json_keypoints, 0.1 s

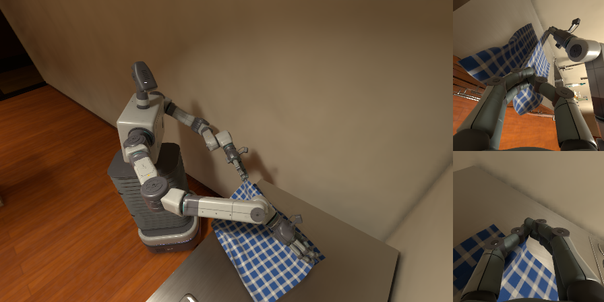R 756 -789 1009, 67 -59 -44, -41 -80 45, 0, tips 0 -5 146, 12 1 146, -12 9 148. L 582 -400 1011, 32 -87 -38, -33 -48 82, 0, tips 0 7 146, 12 0 145, -12 -4 147. Camera 480 -1094 1747, 3 77 -63, 99 -8 -6
{"right": {"points": [674.6, -717.6, 1061.6, 759.6, -780.9, 1004.4, 751.4, -796.8, 1013.3], "thumb": [0.0, -4.6, 146.1], "index": [11.5, 1.2, 146.5], "middle": [-11.5, 8.6, 148.1]}, "left": {"points": [543.6, -295.4, 1056.3, 578.9, -404.3, 1019.1, 585.5, -394.8, 1002.8], "thumb": [0.0, 6.8, 145.6], "index": [11.5, -0.3, 145.4], "middle": [-11.5, -4.2, 147.1]}}

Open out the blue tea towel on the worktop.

{"right": {"points": [676.1, -716.8, 1059.1, 761.1, -780.2, 1002.0, 752.7, -796.1, 1010.7], "thumb": [0.0, 8.2, 139.9], "index": [11.5, -7.1, 142.6], "middle": [-11.5, -5.0, 142.3]}, "left": {"points": [545.7, -294.1, 1054.2, 581.6, -402.6, 1016.3, 588.1, -392.9, 1000.1], "thumb": [0.0, -4.4, 140.7], "index": [11.5, 5.3, 142.9], "middle": [-11.5, 6.3, 142.9]}}
